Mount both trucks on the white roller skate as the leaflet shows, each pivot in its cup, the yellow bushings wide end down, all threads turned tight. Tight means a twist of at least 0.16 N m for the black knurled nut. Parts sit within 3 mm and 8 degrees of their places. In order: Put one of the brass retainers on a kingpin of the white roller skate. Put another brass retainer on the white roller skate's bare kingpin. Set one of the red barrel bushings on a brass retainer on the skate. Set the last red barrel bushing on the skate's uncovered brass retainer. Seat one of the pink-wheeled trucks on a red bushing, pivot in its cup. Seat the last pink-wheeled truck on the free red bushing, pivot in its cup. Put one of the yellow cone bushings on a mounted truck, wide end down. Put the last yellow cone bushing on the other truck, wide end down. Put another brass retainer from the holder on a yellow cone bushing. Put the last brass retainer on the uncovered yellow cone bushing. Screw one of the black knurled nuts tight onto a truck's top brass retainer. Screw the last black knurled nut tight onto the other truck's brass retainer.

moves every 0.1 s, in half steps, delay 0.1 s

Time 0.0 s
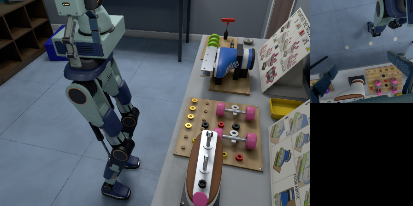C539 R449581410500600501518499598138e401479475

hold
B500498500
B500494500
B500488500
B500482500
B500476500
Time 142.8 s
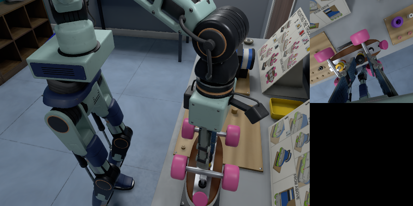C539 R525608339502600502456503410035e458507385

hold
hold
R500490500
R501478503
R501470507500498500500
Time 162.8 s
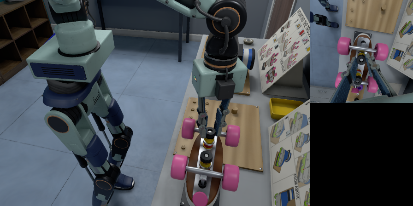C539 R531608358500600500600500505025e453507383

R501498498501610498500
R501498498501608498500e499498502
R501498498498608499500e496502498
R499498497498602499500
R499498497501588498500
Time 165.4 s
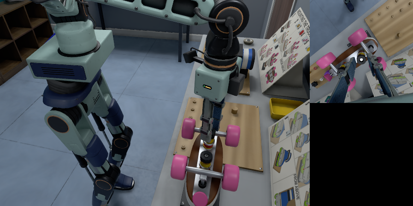C539 R531608358500600500550500587036e446521373

R500500500500390500500e493530486
R502500501499392502500
R500500500497392501500
R500502500498390499500
R500502500500390500500e498512495
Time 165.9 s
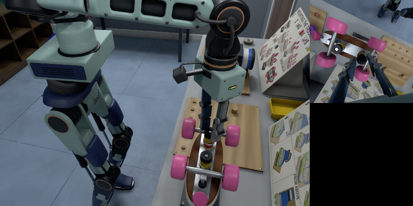C539 R531608358500600499441501581036e444529369

R500500500499392502500
R500500500499390502500e501506498
R500500500500390500500e501494503
R500500500500392500500
R500500500500392500500
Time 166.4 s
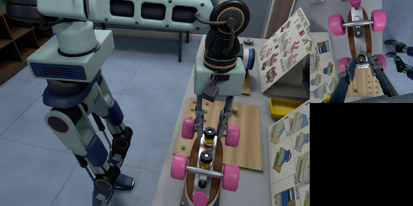C539 R531608357500600500400500500036e444530368

R500500500500400500500e499496502
R500500500498416499500
R499498502498448499500
R500500500500484500500
hold
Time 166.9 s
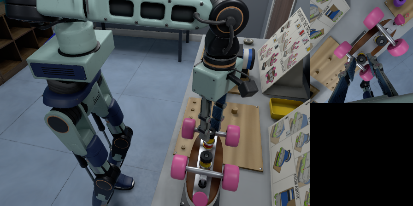C539 R531608358500600500431500427036e443530368

hold
R500500500500500500464
hold
hold
hold
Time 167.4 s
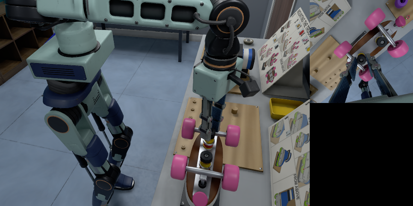C539 R531608358500600500432500426026e444530368

hold
hold
hold
hold
R500500500500538500500
R500500500500576500500
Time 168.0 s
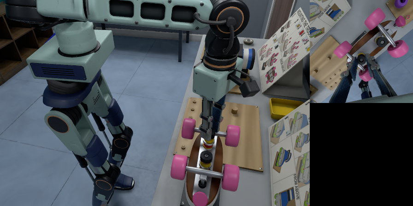C539 R531608358500600500429500429026e444530368

R500500500500596500500
R500500500500604500500
R500500500500608500500
R500500500501608498500
R500500500501610498500
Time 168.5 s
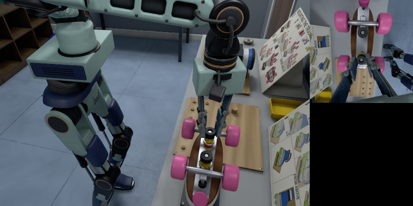C539 R531608358500600499400500506026e445524371

R500500500501610498500
R500500500500610500500e511468519
R500500500500610500500
R500500500500610500500
R501500498500610500500
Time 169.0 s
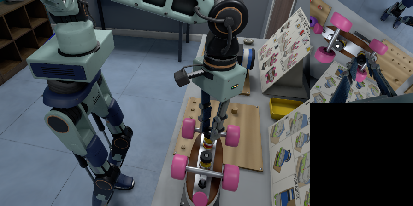C539 R531608358500600500455500590026e447517375

R501500498500608500500
R501500498501610498500
R501500498501608498500
R501500498500610500500e517470526
R501500498500612500500
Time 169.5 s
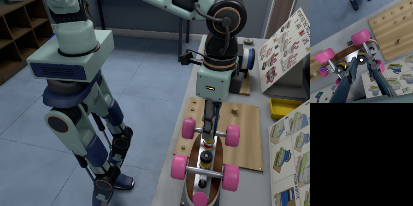C539 R530608358500600500555500584026e450510380

R501500498500610500500e507488512
R501500498501610498500e499500502
R501500498501608498500e499498502
R501500498500608500500e498500499
R501500498498608499500e495502496
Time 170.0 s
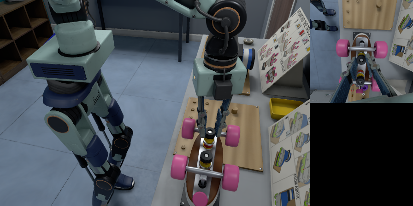C539 R531608358500600500600500493026e453507384

R501500498499610497500e497498501
R499500497501608498500e497500501
R499500497501602498500
R499500497498586499500
R501500498497552501500
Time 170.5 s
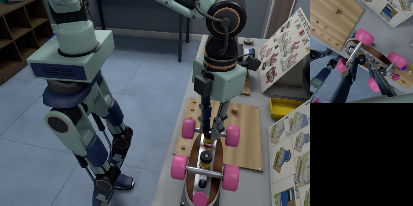C539 R531608358500600500540500408026e454506385

R501500498500518500510
R499500497500502500509
hold
R501500503
hold
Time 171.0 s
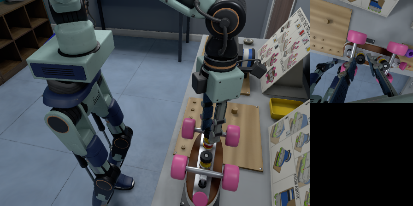C539 R531608357500600500526500403035e454505385

hold
R500500500
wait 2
R500500500500462500500
R500500500500424500500
R498502499500406500500
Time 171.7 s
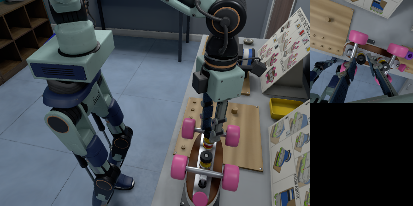C539 R531608358500600500545500411035e453507384

R500500500500396500500
R500500500500390500500
R500500500499392502500
R500502500498392499500
R500502500500392500500
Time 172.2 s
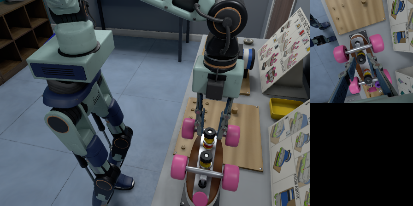C539 R531608358500600500599500489035e449513378

R498500499499390502500
R500500500500390500500
R499500502500390500500
R500502500499390502500
R500502500499392502500
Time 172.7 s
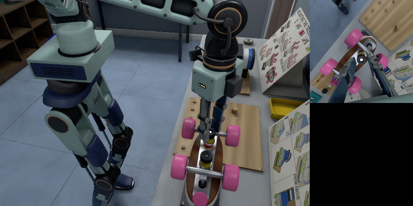C539 R531608358501600500566500575035e446519373

R500500500499392502500
R500500500500390500500
R500500500500390500500
R500502500500390500500
R500500500499392502500e494528488
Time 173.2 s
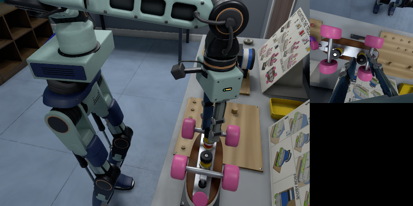C539 R531608358500600500459500591035e444528369

R500500500497392501500
R500500500500390500500e498500499
R500500500500392500500
R500500500500390500500e502498501
R500502500499392502500e501496503
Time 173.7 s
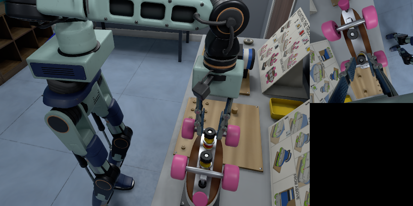C539 R531608358500600500401500511035e444530368

R500500500498392499500
R500500500500400500500e499496502
R498500499500414500500
R502498501500448500500
hold
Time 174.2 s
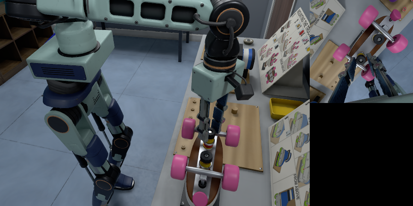C539 R531608358500600500427500432035e444530368

hold
hold
R500500500500500500465
hold
hold
hold
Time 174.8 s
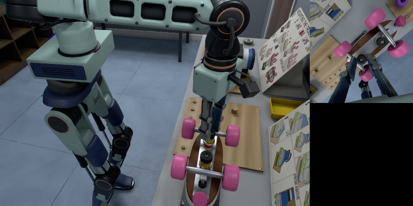C539 R531608358500600500432500427027e444530368

hold
hold
hold
hold
R500500500500538500500
R500500500500576500500
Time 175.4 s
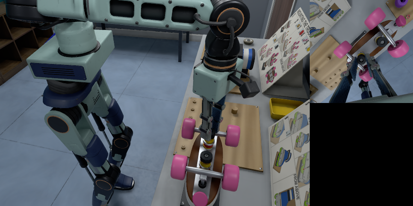C539 R531608358500600500432500427026e444530368

R500500500500596500500
R500500500500606500500
R500500500500610500500
R500500500500610500500
R500500500500610500500
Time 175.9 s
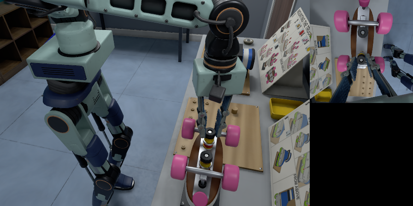C539 R531608358500600500400500506026e445524371

R500500500500608500500
R500500500501610498500e509468518
R501500498501608498500
R501500498500610500500
R501500498500610500500
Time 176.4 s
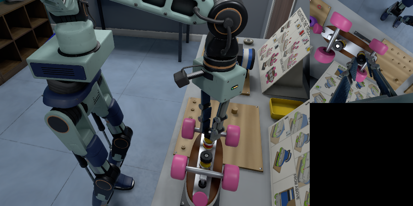C539 R531608358500600500465500594026e448515376

R501500498500610500500
R501500498500608500500
R501500498500610500500
R501500498500610500500e517472526
R501500498500610500500e511480519
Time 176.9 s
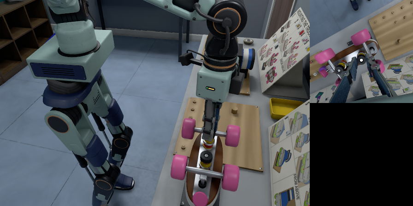C539 R531608358500600500555500583026e451510380

R501500498501608498500e505490509
R501500498501608498500e499498502
R501500498500610500500e499498502
R501500498498610499500e497498501
R501500498499612497500e495502497
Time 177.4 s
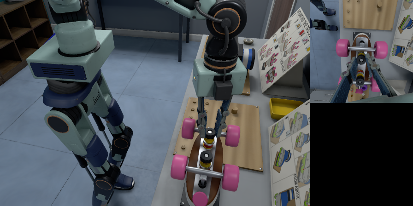C539 R531608358500600500600500495026e453507383

R501500498501610498500e498500499
R501500498501608498500e499498502
R501500498498600499500
R501500498500586500500
R501500498500552500500
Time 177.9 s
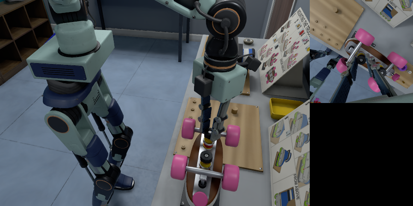C539 R531608358500600500548500412026e454506384

R501500498498518499510
hold
hold
R499500502
hold
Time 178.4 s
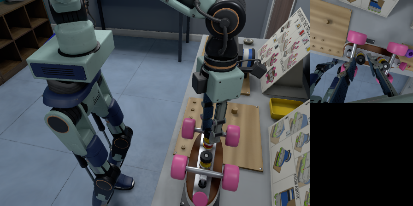C539 R531608357500600500525500403036e454505385

hold
hold
R500500500500464500500
R500500500500428500500
R498502499500408500500
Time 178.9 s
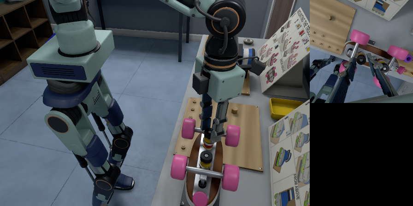C539 R531608358500600500550500413036e453506384

R500502500499398502500
R500500500499398502500
R500500500500398500500
R498500499500396500500
R500502500500396500500
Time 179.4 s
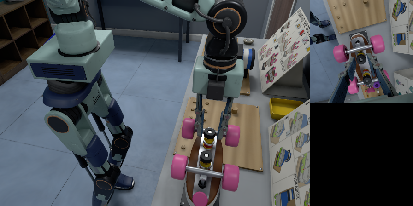C539 R531608358500600500599500484036e450512379

R502500501500398500500
R500500500499396502500
R500500500499396502500
R500502500500396500500
R500502500500396500500
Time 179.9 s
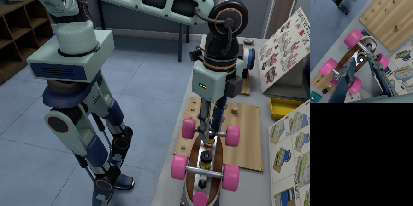C539 R531608358500600500560500580036e446520373

R500500500500396500500
R500500500499398502500
R500500500497396501500
R500500500500396500500
R500500500500396500500
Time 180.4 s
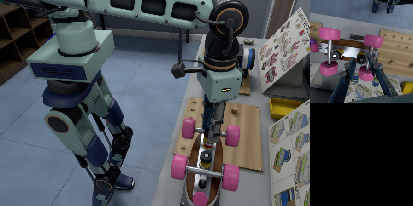C539 R531608358500600499475501597036e445525370

R500502500500396500500
R500500500499398502500
R500500500497398501500e501502498
R502500501500396500500
R500500500500396500500e499506497
